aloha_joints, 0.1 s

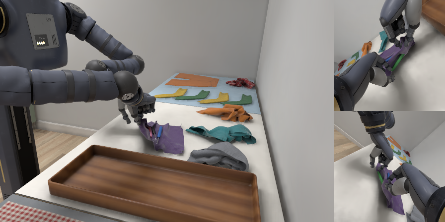R joints 63 40 -79 93 113 -48 -59, 493 -39 88, -1 27 -96, -4 96 27, 0, tips 16 41 123, 16 55 124, 7 45 63, -10 43 56, -22 42 51. L joints 52 22 -87 120 8 -109 100, 434 37 53, 14 3 -99, -96 -26 -14, 7, tips 15 -31 125, 15 -62 126, 7 -44 74, -10 -41 66, -21 -39 60. Torso joints 659. Base. Camera 781 -744 401, -25 91 -34, 96 28 4
[0.899, 0.376, -1.523, 2.099, 0.146, -1.910, 1.741, 0.07, 0.015, -0.031, 0.125, 0.015, -0.062, 0.126, 0.007, -0.044, 0.074, -0.010, -0.041, 0.066, -0.021, -0.039, 0.060, 1.103, 0.702, -1.377, 1.626, 1.969, -0.843, -1.037, 0.00, 0.016, 0.041, 0.123, 0.016, 0.055, 0.124, 0.007, 0.045, 0.063, -0.010, 0.043, 0.056, -0.022, 0.042, 0.051, 0.659, 0.000, 0.000, 0.000]

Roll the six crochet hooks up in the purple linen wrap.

[0.896, 0.354, -1.524, 2.102, 0.143, -1.935, 1.744, 0.12, 0.015, -0.028, 0.125, 0.015, -0.065, 0.126, 0.007, -0.044, 0.074, -0.010, -0.041, 0.066, -0.022, -0.039, 0.060, 1.112, 0.700, -1.375, 1.634, 1.965, -0.845, -1.019, 0.00, 0.017, 0.053, 0.118, 0.019, 0.042, 0.119, 0.007, 0.045, 0.063, -0.010, 0.043, 0.056, -0.021, 0.042, 0.051, 0.659, 0.000, 0.000, 0.000]
